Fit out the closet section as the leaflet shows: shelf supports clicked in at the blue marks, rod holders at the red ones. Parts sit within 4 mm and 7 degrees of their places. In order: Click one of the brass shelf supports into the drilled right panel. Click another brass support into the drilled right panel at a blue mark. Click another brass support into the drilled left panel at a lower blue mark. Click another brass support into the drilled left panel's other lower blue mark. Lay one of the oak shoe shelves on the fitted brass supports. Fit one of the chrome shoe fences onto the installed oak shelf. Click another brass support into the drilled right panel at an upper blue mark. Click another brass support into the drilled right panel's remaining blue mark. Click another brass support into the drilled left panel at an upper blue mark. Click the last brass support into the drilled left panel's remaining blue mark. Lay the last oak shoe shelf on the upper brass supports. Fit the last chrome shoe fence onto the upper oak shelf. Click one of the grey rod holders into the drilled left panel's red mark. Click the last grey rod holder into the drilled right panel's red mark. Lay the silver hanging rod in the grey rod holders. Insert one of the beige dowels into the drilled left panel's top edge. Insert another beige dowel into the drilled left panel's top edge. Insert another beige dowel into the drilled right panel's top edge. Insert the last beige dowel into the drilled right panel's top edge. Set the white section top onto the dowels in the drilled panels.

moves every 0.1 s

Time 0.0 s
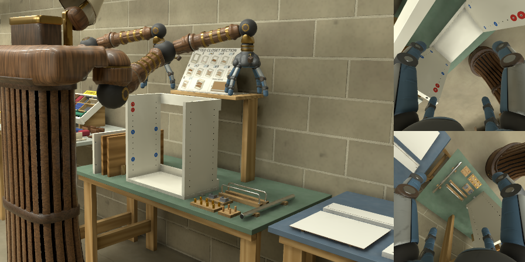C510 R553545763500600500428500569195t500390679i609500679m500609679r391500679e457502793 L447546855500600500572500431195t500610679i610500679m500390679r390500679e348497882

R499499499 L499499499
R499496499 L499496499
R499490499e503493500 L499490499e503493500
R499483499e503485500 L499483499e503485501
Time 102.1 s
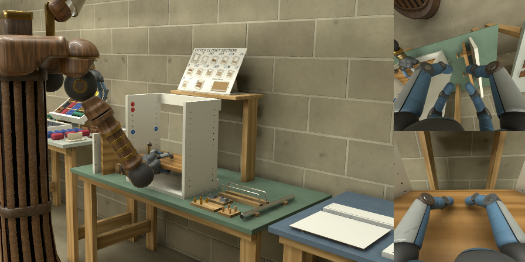C510 R460651860567503574550572452044t500468678i532499678m499532679r468501679e439632708 L355574901517598509404514526050t500535679i535500679m500465679r465500679e249546876

Rr500499500
Rr500499500
hold
R498498497
R490498489
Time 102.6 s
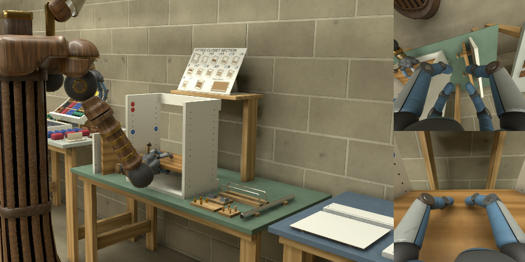C510 R459651859567503574550572452045t500468678i532499679m500532679r468500679e439632708 L355574901517598509404514526050t500535679i535500679m500465679r465500679e249546876

R482499480
R476499473
R472499469
R470499467
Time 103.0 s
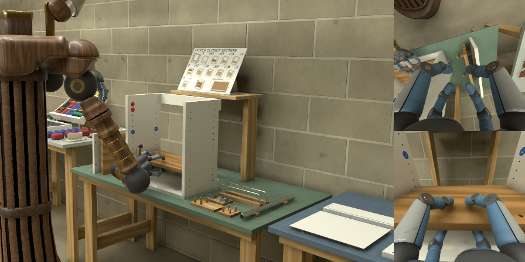C510 R447651847567503574550572452045t500468678i532499679m500532679r468500679e436635698 L355573901517598509405515526050t500535679i535500679m500465679r465500679e249546876

R470500465501501501500
R473500458504502504500
R480500451507505507500
R498500450511508513500
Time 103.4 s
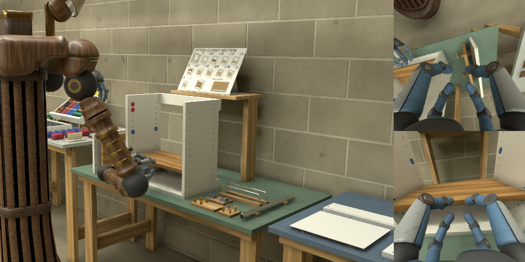C510 R437652827569503572541580456044t500468678i532499679m500532679r468500679e435636686 L355574901517598509405515526050t500535679i535500679m500465679r465500679e249546876

R515501452515511518500
R526502457516512520500
R531501461516512520500e499498472
R533501463516512520500e497498472
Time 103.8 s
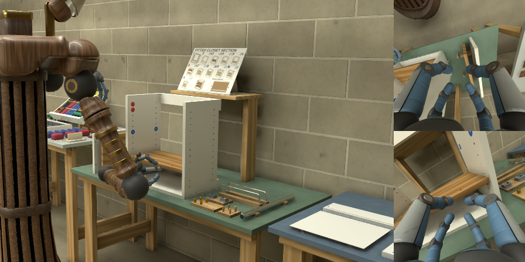C510 R449653809578510561508596474044t500468678i532500679m500532679r468500679e437634673 L355574901517598509405515526050t500535679i535500679m500465679r465500679e249546876

R534501465516512520500e497497473
R535501467516512520500e496497474
R535501468516512520500e495497474
R536501469515512520500e494497475
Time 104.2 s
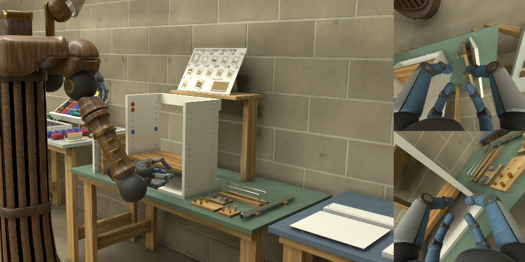C510 R464654794583521551476597500044t500468678i532500679m500532679r468500679e436632660 L355574901517598509405514526050t500535679i535500679m500465679r465500679e249546876

R537500471515512520500e492497477
R537500473515512520500e490497479
R537501474515512520500e489498481
R538500477515512520500e488500484
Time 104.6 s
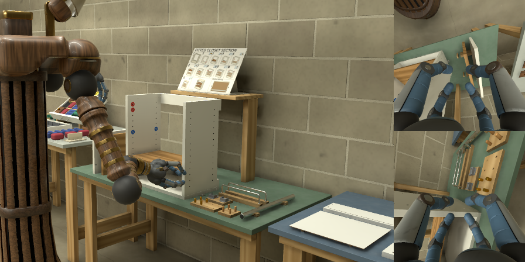C510 R479655783583534543453584526044t500468678i532500679m500532679r468500679e432631649 L355574901517598509404514526050t500535679i535500679m500465679r465500679e249546876

R538500480514512520500e488502490
R538500484514512519500e487505497
R538500487515513519500
R537500491514513520500
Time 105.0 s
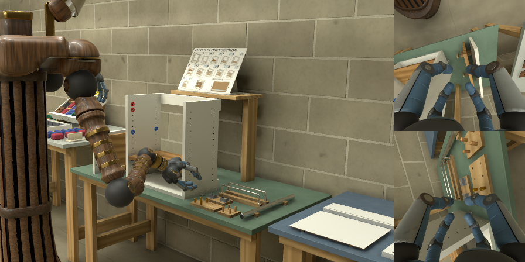C510 R498656775577551537437554556044t500468678i532500679m500532679r468500679e426633647 L355574901517598509404514526050t500535679i535500679m500465679r465500679e249546876

R537499495514513519500
R537499499514514518500e488516531
R537499502514514518500
R534500504513513517500
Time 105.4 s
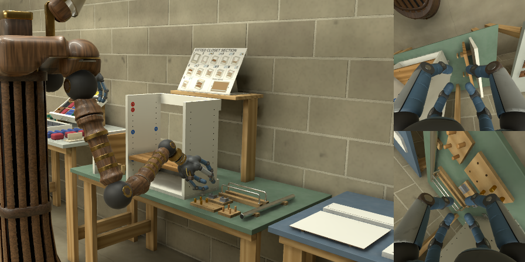C510 R513656775569564534440525576044t500468678i532500679m500532679r468500679e422639660 L355574901517598509404514526050t500535679i535500679m500465679r465500679e249546876

R530501506512512516500e515500529
R531500508512513516500e536487517
R536499510513514517500e544481515
R538499512513515518500e540481519
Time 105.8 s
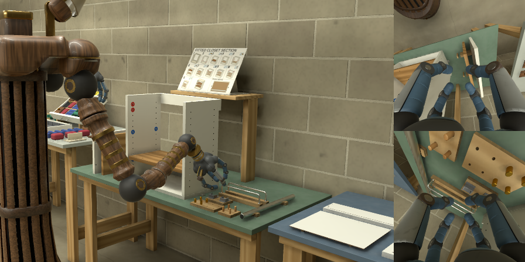C510 R529657780556575535458490590044t500468678i532500679m500532679r468500679e435635669 L355573901517598510404514526050t500535679i535500679m500465679r465500679e249546876

R537499512513515518500e537481520
R535499513513514517500e530484522
R534500512513514516500e526485523
R528503511510511513500
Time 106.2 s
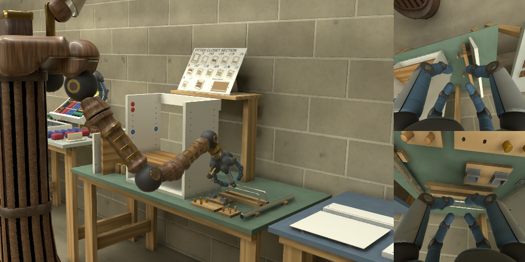C510 R543658785544581539482466592044t500468678i532500679m500532679r468500679e449627679 L355574901517598509404514526050t500535679i535500679m500465679r465500679e249546876

R520506509506506507500
R511506506503502502500
R504503502501501500500
hold
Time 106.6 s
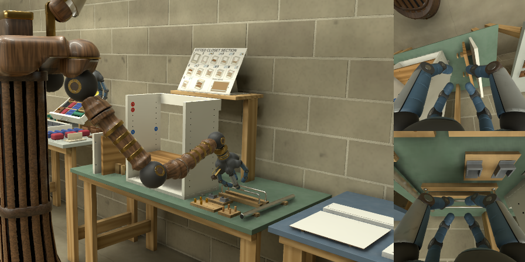C510 R549661788540582541490460591044t500468678i532500679m500532679r468500679e453624682 L355574901517598509404514526050t500535679i535500679m500465679r465500679e249546876

hold
hold
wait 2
R500500500
hold
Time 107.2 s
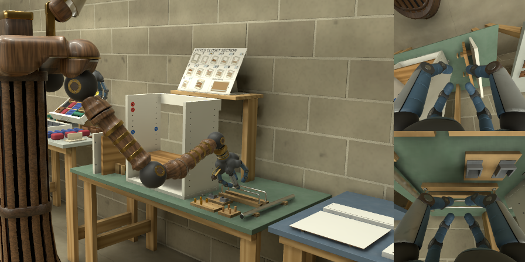C510 R549661788541582541490460591044t500468678i532500679m500532679r468500679e453624682 L355574901517598509404514526050t500535679i535500679m500465679r465500679e249546876

hold
R500501499t500499500
R502506502t500504500i496500500m500496500r505500500
R505512505
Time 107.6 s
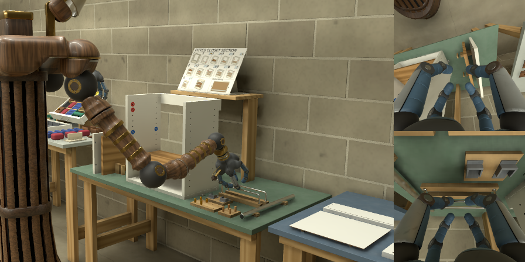C510 R549662789541582541490460591043t500469678i531500679m500532679r469500679e454624683 L355573901517598509404514526050t500535679i535500679m500465679r465500679e249546876

R508515507500499501500i496500500m500495500r505500500
R508515507t500502499i496500498m500496498r505500498
R507514506501500500500t500508496i487500494m500487494r513500494
R505512505t500501500i499500499m500498499r502500499
